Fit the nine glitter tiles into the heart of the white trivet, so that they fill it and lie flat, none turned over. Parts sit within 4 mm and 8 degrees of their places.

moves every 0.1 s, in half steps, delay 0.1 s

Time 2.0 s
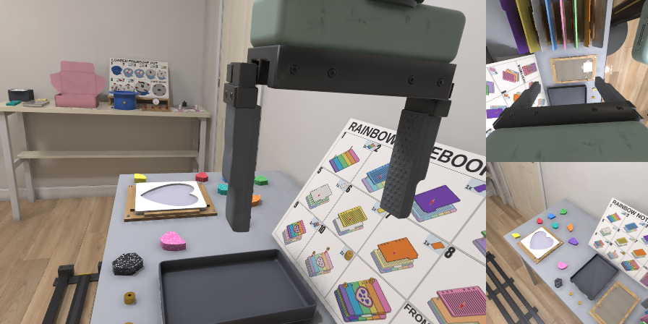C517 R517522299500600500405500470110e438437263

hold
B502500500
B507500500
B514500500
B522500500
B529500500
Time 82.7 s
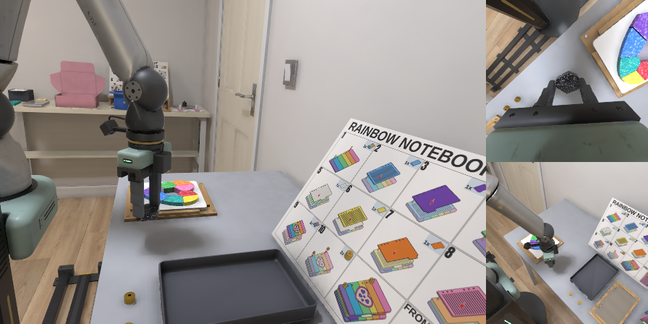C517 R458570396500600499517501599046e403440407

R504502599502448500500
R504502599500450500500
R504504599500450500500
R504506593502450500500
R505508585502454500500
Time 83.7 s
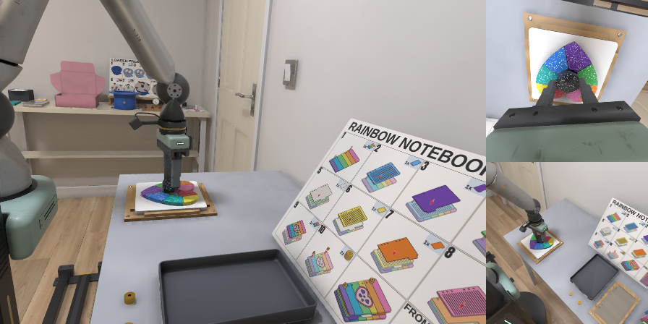C517 R460574436500600500448500585046e408444418

R500504500
hold
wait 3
R500502500
R500506500
R500508500
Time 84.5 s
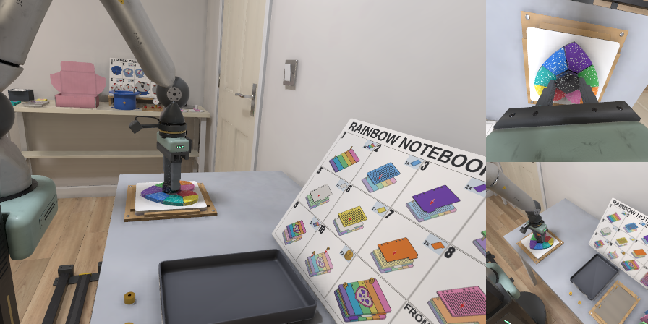C517 R460576436500600500448500585046e409444419

R500510500
R500510500
R500510500
R500510500
hold
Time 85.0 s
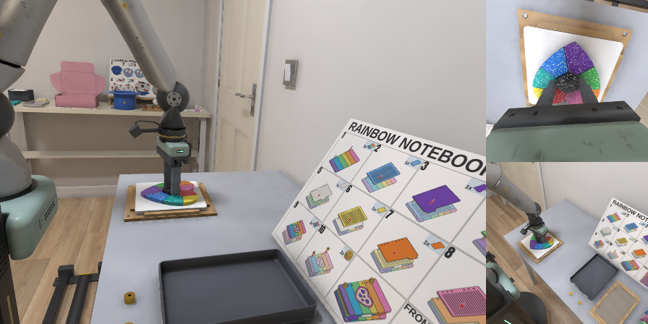C517 R460578436500600500448500585046e411445420

R500502500
hold
hold
R500500500500500500510
R500500500500500500505
hold
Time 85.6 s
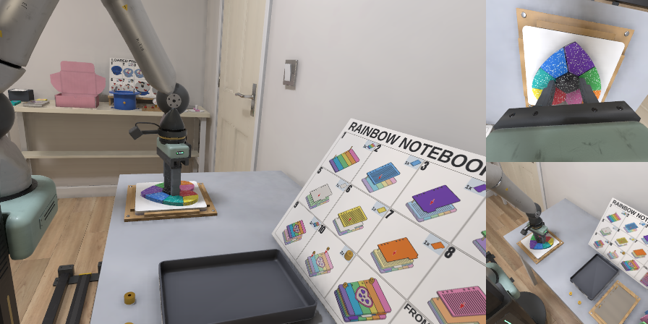C517 R460579436500600500448500585054e411445420

hold
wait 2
R500494500
R500484500
R500474500
R500462500
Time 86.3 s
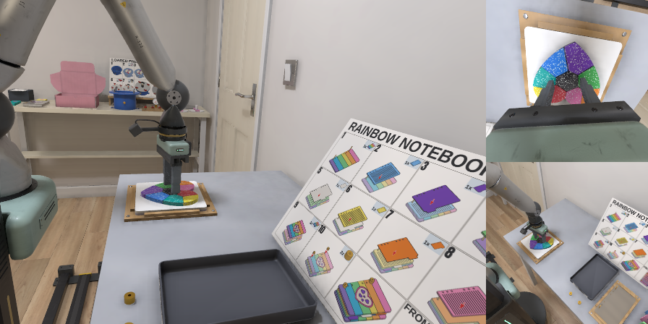C517 R460575436500600500448500585051e409444419

R500432500
R500406500500500500540
R500394500500500500540
R500402500500500500540
R500440498498500500519
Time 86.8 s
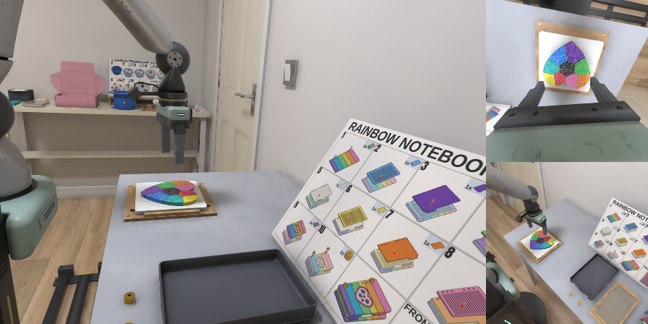C517 R460551436500600501448500585104e392438410

hold
R502500502
hold
hold
hold
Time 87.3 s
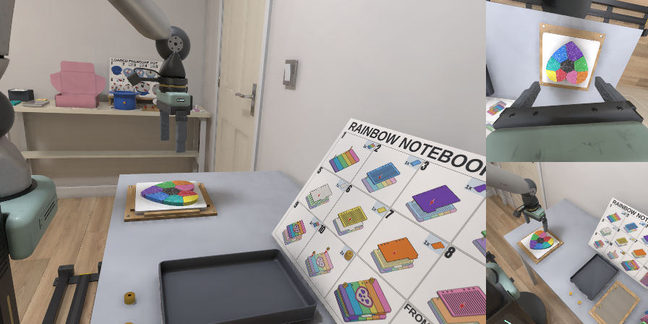C517 R460549436500600500448500585110e391437410

hold
hold
hold
hold
hold
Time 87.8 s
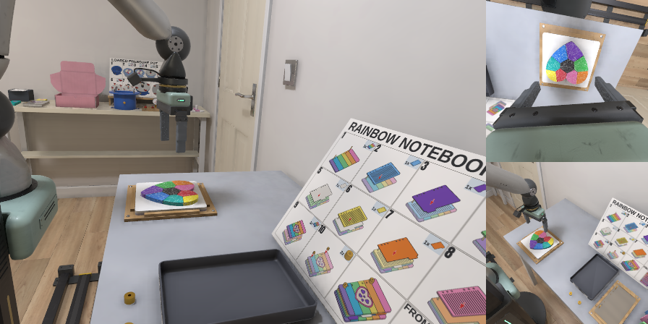C517 R460549436500600500448500585110e391437410

done
